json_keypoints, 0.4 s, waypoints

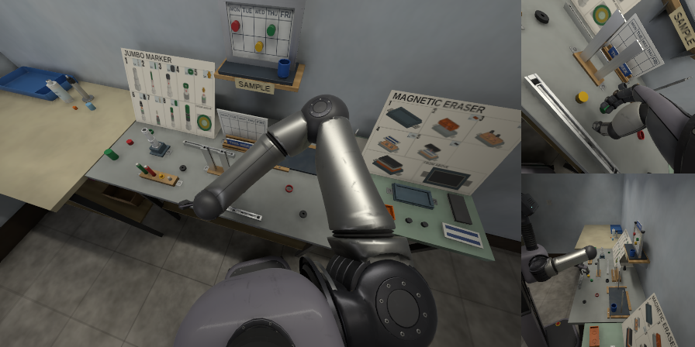R 372 42 865, 0 0 -100, 92 -40 0, 25, tips 12 21 105, 20 58 105, 5 58 105, -8 34 55. Base. Head -12 59. Camera 117 -14 1410, 50 -11 -86, -20 -98 0
{"arm": {"points": [372.9, 41.7, 984.8, 352.0, 50.9, 864.9, 392.9, 33.1, 864.7], "thumb": [12.3, 20.8, 104.6], "index": [19.6, 57.8, 105.5], "middle": [5.2, 58.2, 105.2], "ring": [-8.2, 33.7, 55.5]}, "base": [0.0, 0.0, 0.000], "head": [-0.206, 1.028]}

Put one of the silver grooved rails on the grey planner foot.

{"arm": {"points": [349.6, 59.0, 982.9, 329.5, 70.2, 863.0, 368.8, 48.4, 862.8], "thumb": [12.1, 20.4, 104.4], "index": [19.8, 57.2, 105.2], "middle": [5.1, 58.4, 105.2], "ring": [-8.2, 33.6, 54.7]}, "base": [0.0, 0.1, 0.000]}
